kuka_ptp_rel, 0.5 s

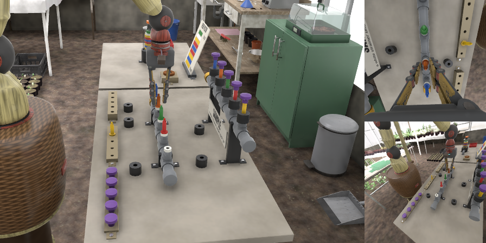R joints -22 9 33 98 0 41 -74, 506 196 130, -1 0 -100, -100 -10 1, 26. Torso joints 249. Camera 505 -1079 697, 6 89 -46, 100 -5 4

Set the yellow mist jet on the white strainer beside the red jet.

PTP_REL {A1 0.02, A2 -2.54, A3 -1.97, A4 0.37, A5 -0.02, A6 4.13, A7 0.00}
